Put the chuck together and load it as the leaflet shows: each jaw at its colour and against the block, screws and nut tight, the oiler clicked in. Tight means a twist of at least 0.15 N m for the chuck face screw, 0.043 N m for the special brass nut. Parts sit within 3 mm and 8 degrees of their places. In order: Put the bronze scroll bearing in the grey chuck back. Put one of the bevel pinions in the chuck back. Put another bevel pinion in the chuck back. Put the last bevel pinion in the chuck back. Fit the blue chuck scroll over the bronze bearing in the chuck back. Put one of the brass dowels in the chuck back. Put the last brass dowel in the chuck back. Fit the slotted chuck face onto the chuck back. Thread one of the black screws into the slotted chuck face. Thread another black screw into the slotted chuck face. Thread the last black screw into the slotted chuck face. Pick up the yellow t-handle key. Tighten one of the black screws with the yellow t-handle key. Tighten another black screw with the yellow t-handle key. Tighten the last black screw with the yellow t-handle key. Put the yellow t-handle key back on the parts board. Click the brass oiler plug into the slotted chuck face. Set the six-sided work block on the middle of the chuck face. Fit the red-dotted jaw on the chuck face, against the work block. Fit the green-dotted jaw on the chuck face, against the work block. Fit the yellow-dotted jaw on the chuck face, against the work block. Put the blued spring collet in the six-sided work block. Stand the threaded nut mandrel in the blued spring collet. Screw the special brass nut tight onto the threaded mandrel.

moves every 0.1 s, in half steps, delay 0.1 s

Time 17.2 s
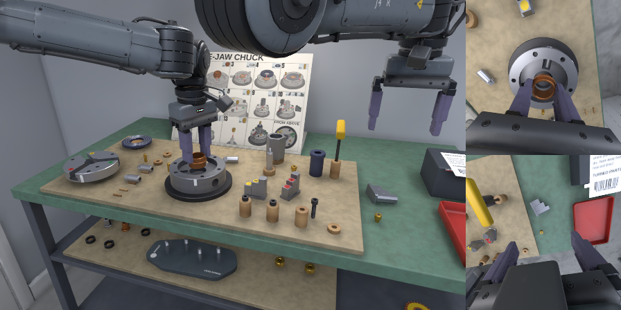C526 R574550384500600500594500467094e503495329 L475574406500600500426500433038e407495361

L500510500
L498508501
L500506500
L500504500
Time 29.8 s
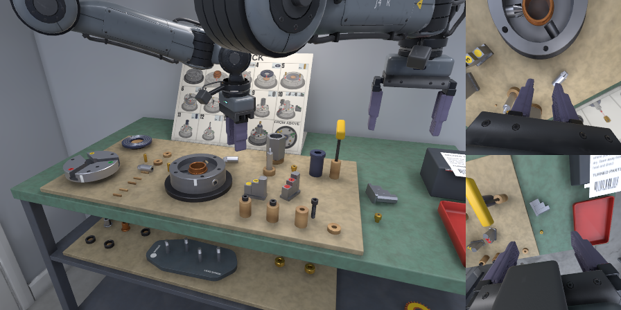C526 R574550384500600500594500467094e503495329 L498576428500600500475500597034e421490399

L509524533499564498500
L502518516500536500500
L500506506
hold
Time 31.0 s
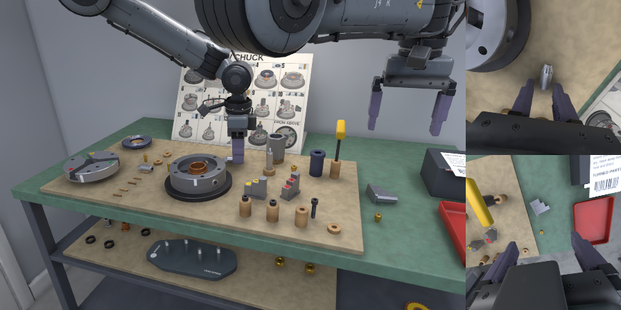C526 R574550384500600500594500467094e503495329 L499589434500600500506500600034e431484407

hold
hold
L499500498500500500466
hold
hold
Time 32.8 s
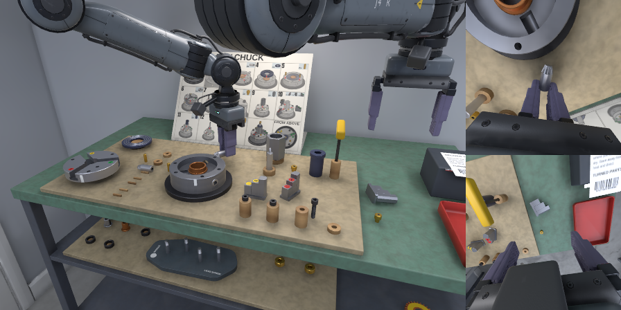C526 R574550384500600500594500467094e503495329 L489583434500600499431501573017e417492395

L468502500502418499500
L473502501503436501500
L485500501501464502500
L496500501500488500500
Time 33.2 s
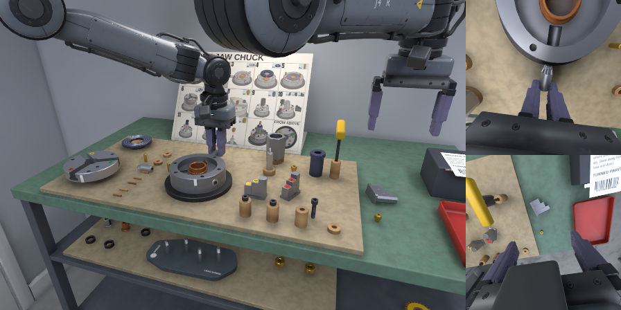C526 R574550384500600500594500467094e503495329 L483584434500600500405500532017e414494388

hold
hold
L497500491
L494498483
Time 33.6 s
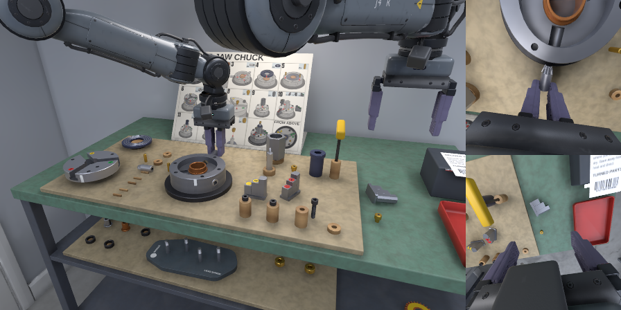C526 R574550384500600500594500467094e503495329 L483584433500600500405500531017e413494388

L491500480
L493500481
L496500482
L495500480
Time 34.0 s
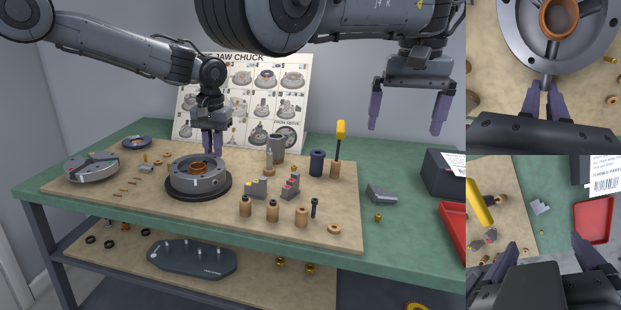C526 R574550384500600500594500467094e503495329 L482584430500600500405500532017e411495385

L493500479
L493500479
L496500489
hold
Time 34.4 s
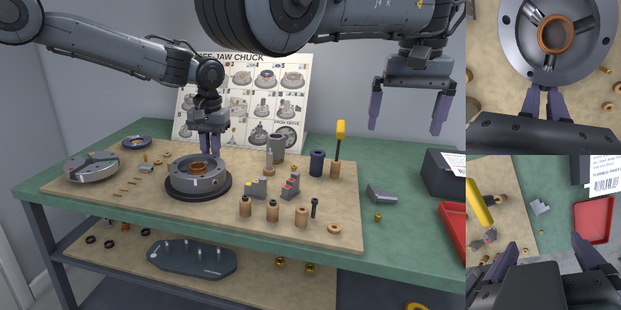C526 R574550384500600500594500467094e503495329 L481584425500600500405500531017e408496383

hold
hold
L500500500500500500510
L500500500500500500507
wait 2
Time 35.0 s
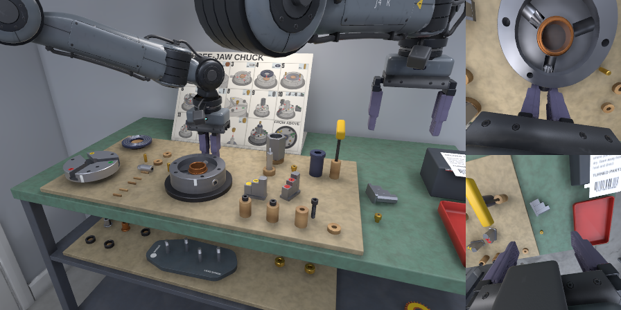C526 R574550384500600500594500467094e503495329 L481584425500600500405500531025e408496383

hold
hold
L503500509
L509500525
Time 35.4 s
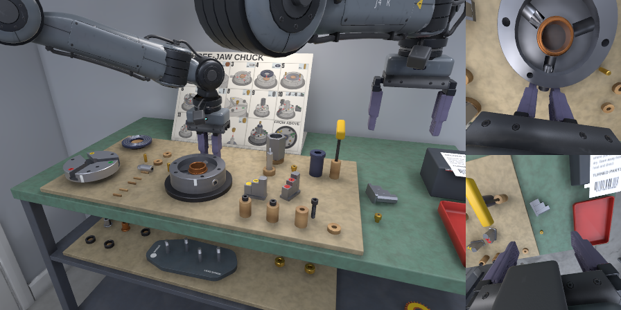C526 R574550384500600500594500467094e503495329 L481584426500600500405500531024e408495383

L509500526
L503500516
L499500503
hold
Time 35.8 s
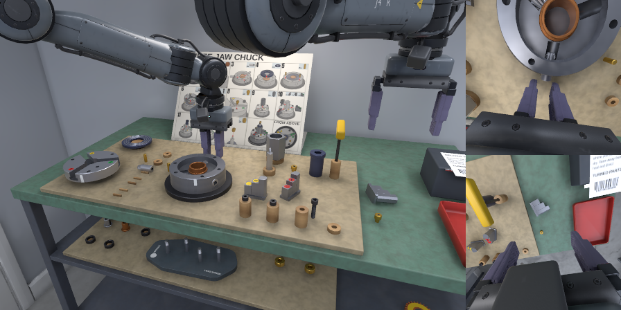C526 R574550384500600500594500467094e503495329 L482584430500600500405500531024e411495385

hold
L500500500500500500476
hold
hold
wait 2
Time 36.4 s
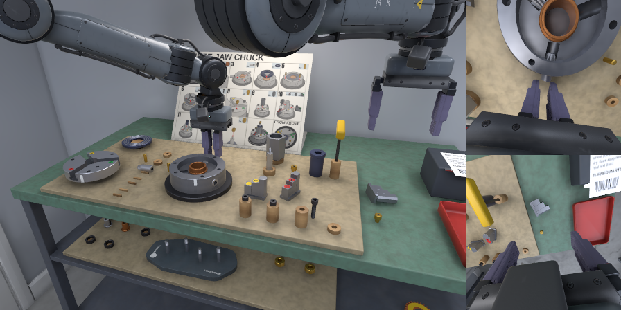C526 R574550384500600500594500467094e503495329 L482584430500600500405500531003e411495385

hold
L499500498
L497500491
L494500483
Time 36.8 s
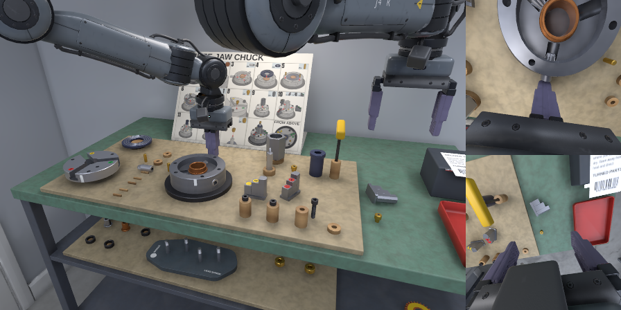C526 R574550384500600500594500467094e503495329 L482584429500600500405500531000e410495384

L493502479
L493500481
L496500489
hold
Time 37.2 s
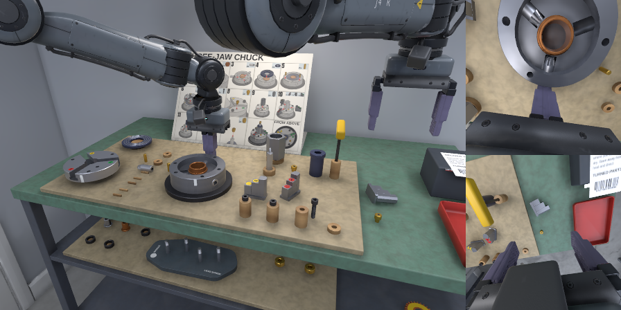C526 R574550384500600500594500467094e503495329 L481584425500600500405500531000e408496382

hold
hold
L503482508
L503462514500496500534
L492456513500476500500
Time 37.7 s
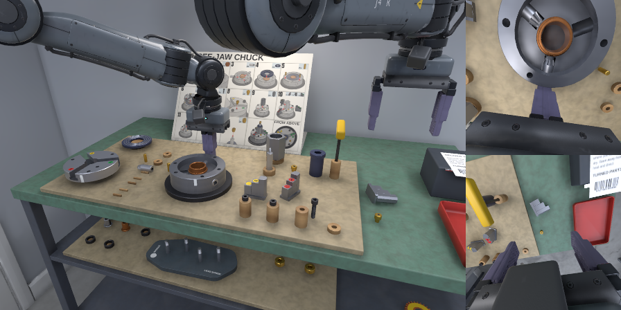C526 R574550384500600500594500467094e503495329 L481581426501600500405500531000e407496382

L476462504500452500500
L449478494500430500500
L424492489501412502500
L411500487501404502500
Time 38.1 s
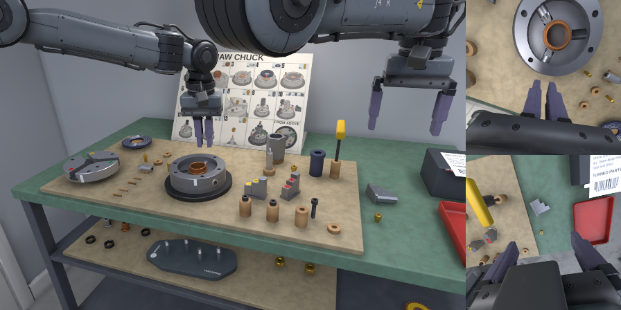C526 R574550384500600500594500467094e503495329 L473574427501600500401501489028e400496373

L412504486500404500500
L412510486500404500500e470492438
L415516487500406500500e483490440
L426520490501418502500
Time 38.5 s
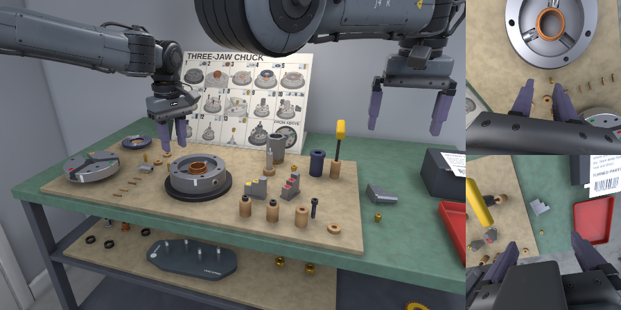C526 R574550384500600500594500467094e503495329 L453575423501600500434500425034e394494359

L444520490501436502500
L470512493501464502500
L490504497500488500500
hold
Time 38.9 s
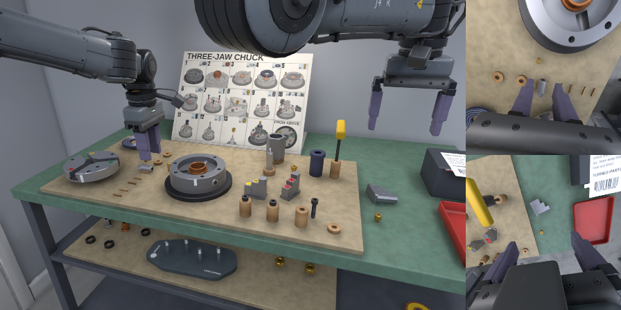C526 R574550384500600500594500467094e503495329 L443579422500600500469500405034e396493353

hold
L503516501
L503532501501500502500
L503536501
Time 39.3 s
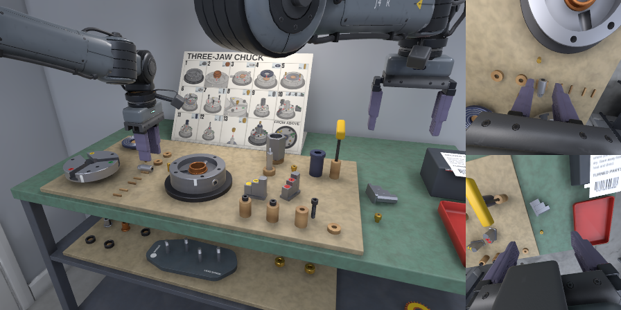C526 R574550384500600500594500467094e503495329 L443581422500600500469500405034e398493353

L500532500
L500526500
L502520499
L502512499
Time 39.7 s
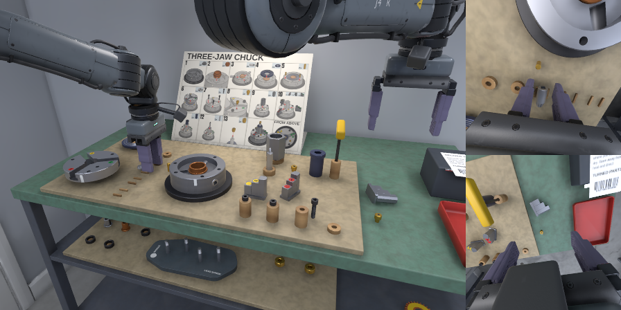C526 R574550384500600500594500467094e503495329 L443587422499600500469500405034e401493354

hold
hold
L500500500499500498466
L500500500
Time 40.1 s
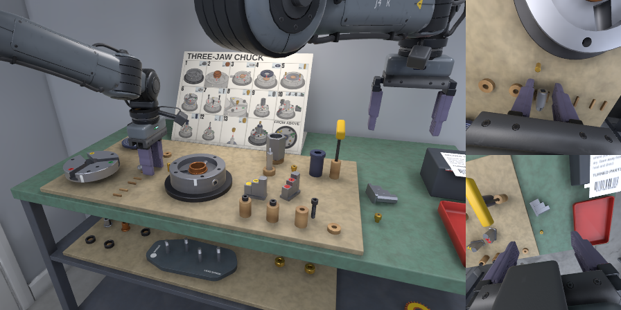C526 R574550384500600500594500467094e503495329 L444589422500600500469500405034e402493354

hold
hold
hold
hold
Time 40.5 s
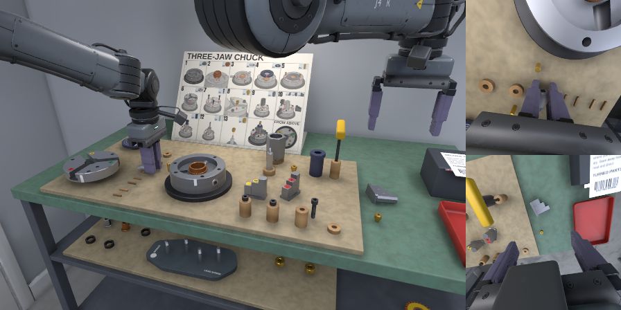C526 R574550384500600500594500467094e503495329 L444589422500600500469500405017e402493354

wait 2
L500478500501506502500
L499460496501516502500
L500470487500546500500
L503488478500576500500
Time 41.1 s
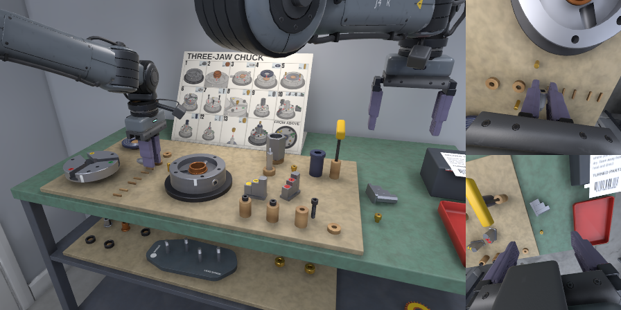C526 R574550384500600500594500467094e503495329 L444583421500600500453500412017e396493354

L503498473500592500500
L503500471498598501500
L503500471497598499500
L503500473499598498500e450496526
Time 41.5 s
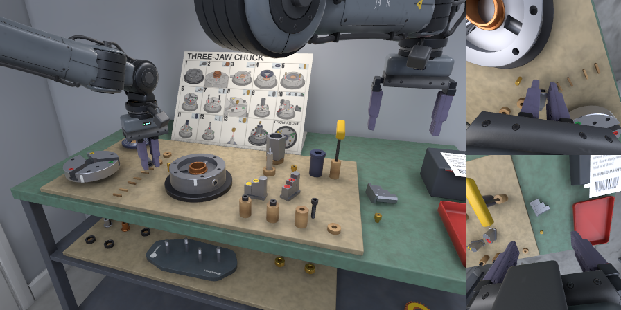C526 R574550384500600500594500467094e503495329 L444583414500600500406500466017e384493357

L503502473499600498500
L502500474500600500500
L505500471500598500500
L505502471500598500500
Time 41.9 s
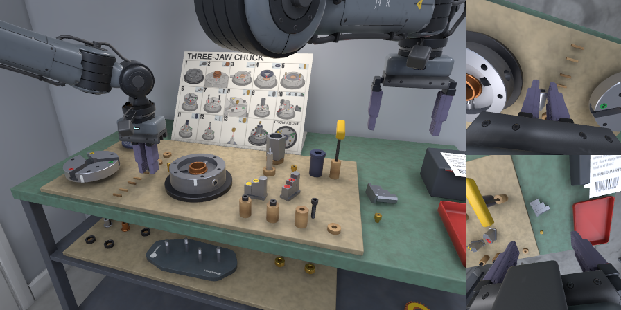C526 R574550384500600500594500467094e503495329 L445583408500600501409500541017e374491366

L503500473498598501500
L503500473498598501500
L504500475499590498500
L502500480499576498500
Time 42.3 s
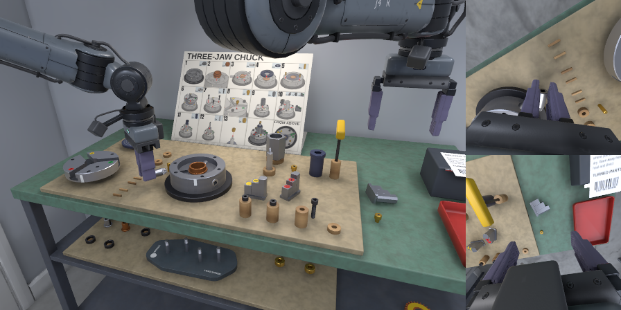C526 R574550384500600500594500467094e503495329 L446583402500600501460500592017e368490377

L502500489498546501500
hold
L501500497
hold
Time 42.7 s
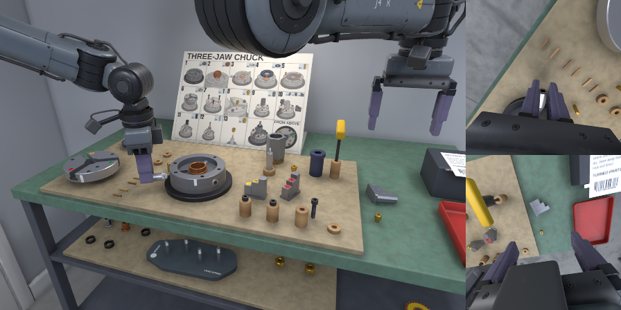C526 R574550384500600500594500467094e503495329 L446583400500600500480500598017e368490380

hold
L510500503
L517500505
L520498503
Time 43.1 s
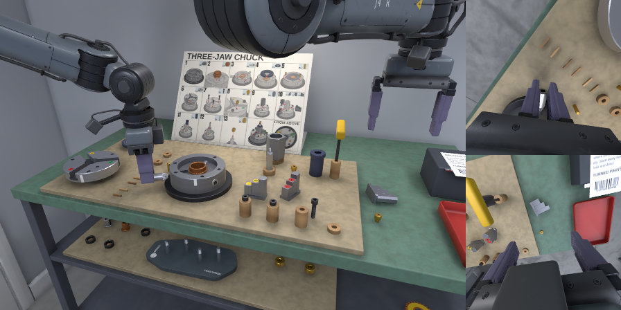C526 R574550384500600500594500467094e503495329 L447583401500600500480500598017e369490380

L518498504
L517500505
L518500504
L521500505
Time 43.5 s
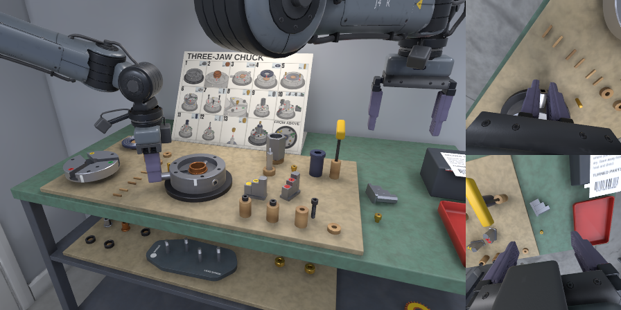C526 R574550384500600500594500467094e503495329 L451583401499600500480500598017e373492381

L528500507501500497500
L517500505
L503500501
hold
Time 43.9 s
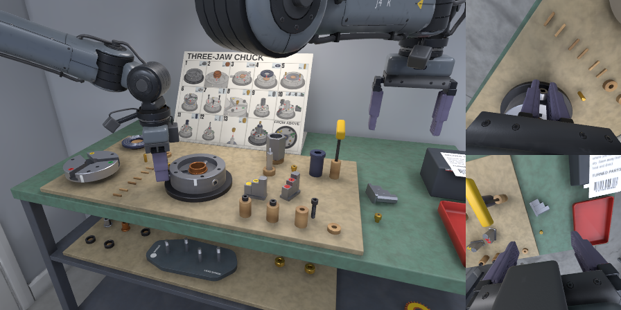C526 R574550384500600500594500467094e503495329 L454583402500600500480500598017e376492381

hold
L498500501500500500510
L498500501500500500507
hold
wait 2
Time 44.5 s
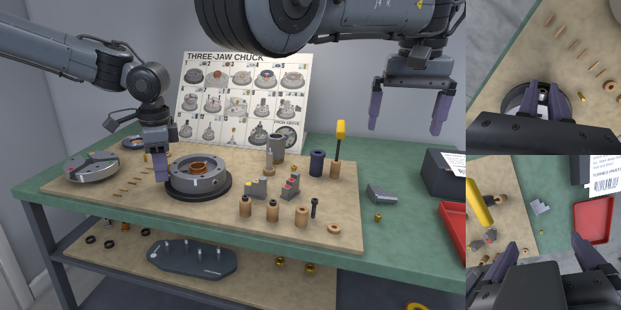C526 R574550384500600500594500467094e503495329 L454583402500600500480500598024e375492381

hold
L497500499
L486500496
L475500494
L479500495
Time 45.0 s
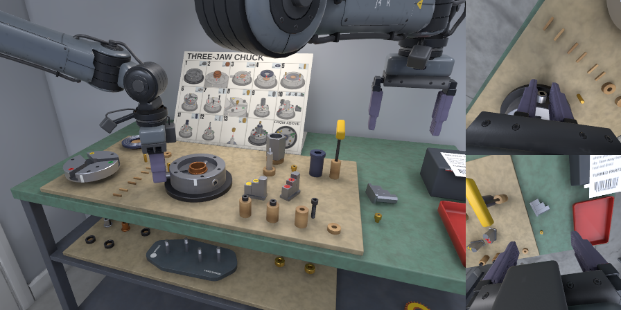C526 R574550384500600500594500467094e503495329 L452583402500600500480500598024e374492381

hold
hold
L500500500500500500476
hold
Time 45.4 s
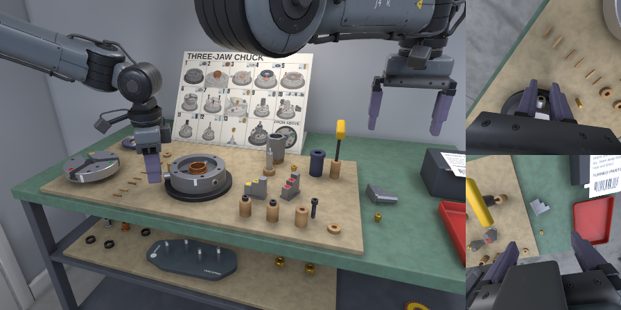C526 R574550384500600500594500467094e503495329 L450583401500600500480500598024e372491381

hold
hold
hold
hold
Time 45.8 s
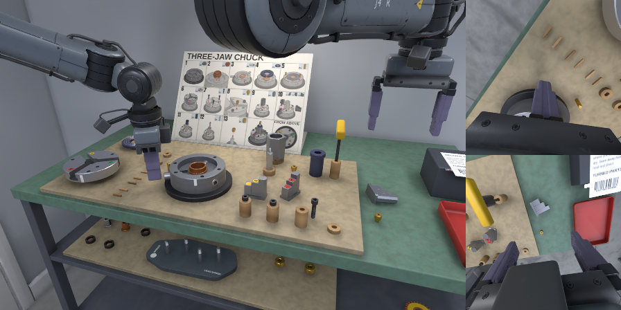C526 R574550384500600500594500467094e503495329 L450583401500600500480500598000e372491381

L503500501
L510500503
L518500504
L522500503
L520500503
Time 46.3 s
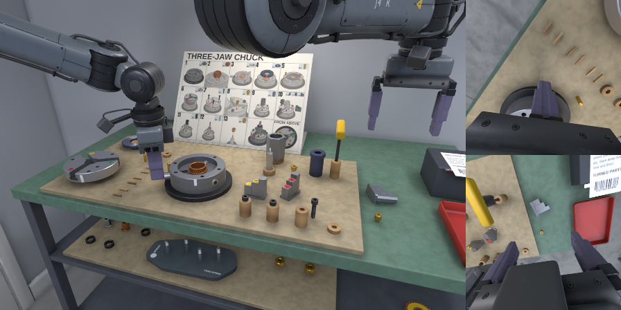C526 R574550384500600500594500467094e503495329 L453583402500600500480500598000e375492381

hold
hold
hold
L500500500
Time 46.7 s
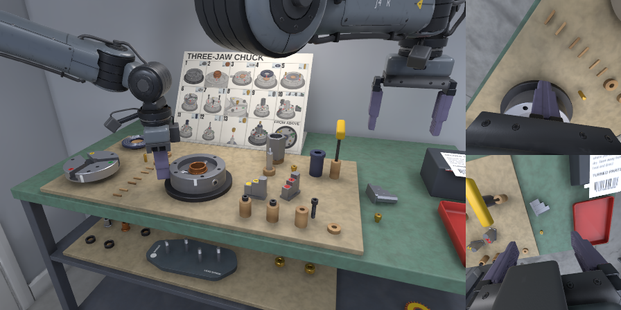C526 R574550384500600500594500467094e503495329 L455583402500600500480500598000e376493381

L500498500
L492482501
L482468502500500500540
L473470520500500500540
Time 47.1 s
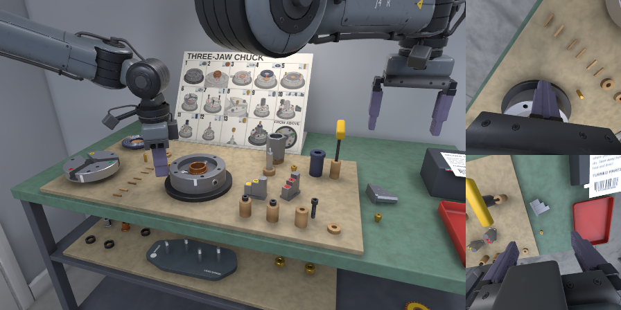C526 R574550384500600500594500467094e503495329 L453579403500600500480500598000e374492379

L470478542500500500540
L462488568500500500540
L458498585500500500540e507502508
L456502592500500500540
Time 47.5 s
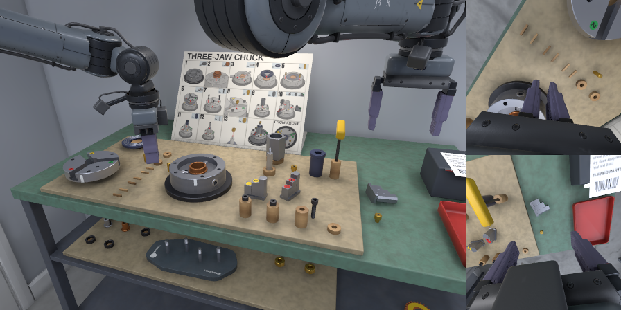C526 R574550384500600500594500467094e503495329 L445577416500600500480500598031e373492378

L457500594500500500540
L456500592500500500540
L456500592500500500535
L454500592
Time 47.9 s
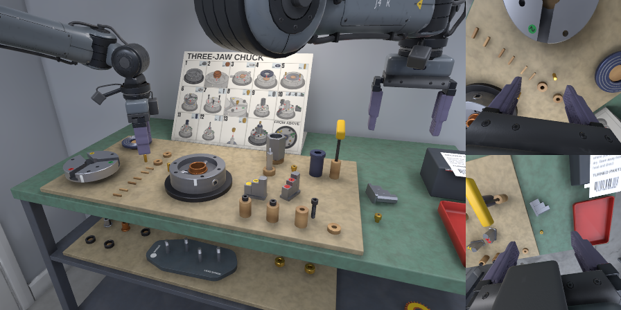C526 R574550384500600500594500467094e503495329 L436577434501600500480500598081e375492382

L454500592
L454500592
L458500591
L461498583
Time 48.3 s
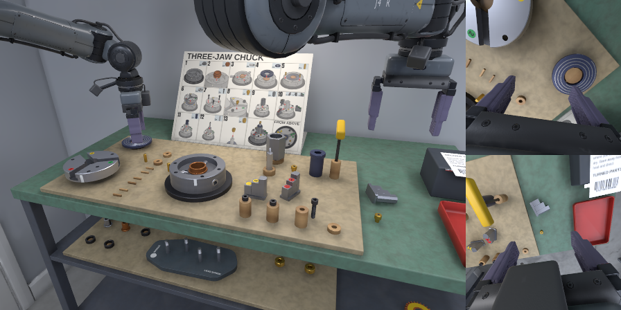C526 R574550384500600500594500467094e503495329 L425577457501600500480500598094e378491396

L467498569
L480500539
hold
hold
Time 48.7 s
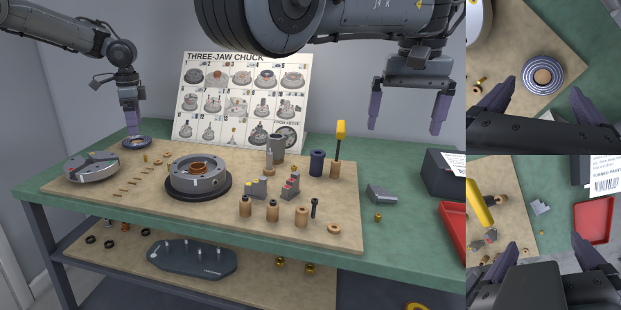C526 R574550384500600500594500467094e503495329 L421577467501600500480500598094e378489403

L500500500
L498502501
L497520499
L498538494
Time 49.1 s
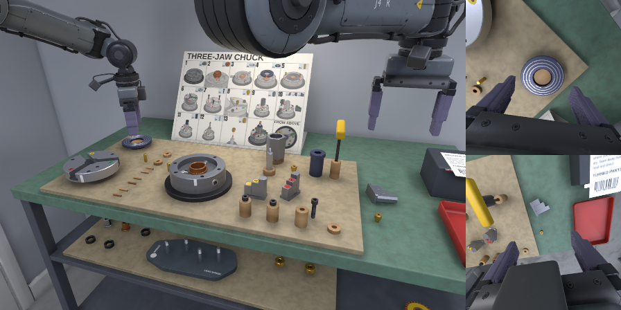C526 R574550384500600500594500467094e503495329 L421578467501600500480500598094e378489403

L499538496
L498530501
L499522503
L500516500
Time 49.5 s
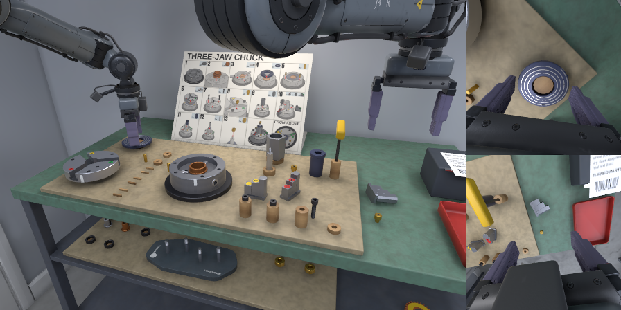C526 R574550384500600500594500467094e503495329 L420586466500600500480500598094e379488405

L499510498
hold
L500500500
hold
hold
